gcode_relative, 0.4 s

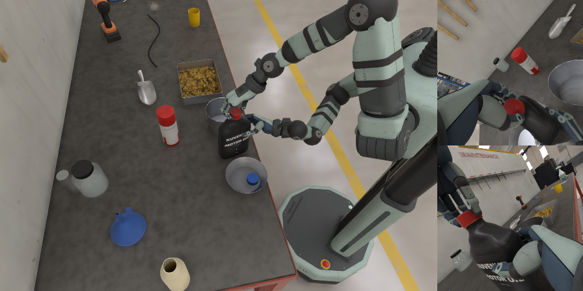R 465 203 126, 49 86 -10, 87 -50 1, 50, tips 13 9 105, 18 72 105, 3 72 105, -10 72 102. L 482 218 222, 1 -1 -100, -64 -77 0, 31, tips 12 -19 104, 18 -61 105, 4 -65 105, -10 -58 102. Camera 161 775 910, 34 -48 -81, -83 -56 -1

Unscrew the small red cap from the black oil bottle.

T1 G91 G1 X0.2 Y0.3 Z-0.1 A0.0 B0.0 C0.0 S35.3
T2 G91 G1 X0.4 Y-0.2 Z-0.6 A0.0 B0.0 C0.0 S37.4
T2 M100 (thumb) -0.9 18.4 3.2
T2 M100 (index) 0.9 -9.1 1.1
T2 M100 (middle) -0.1 -8.2 1.2
T2 M100 (ring) -0.5 -6.0 0.9
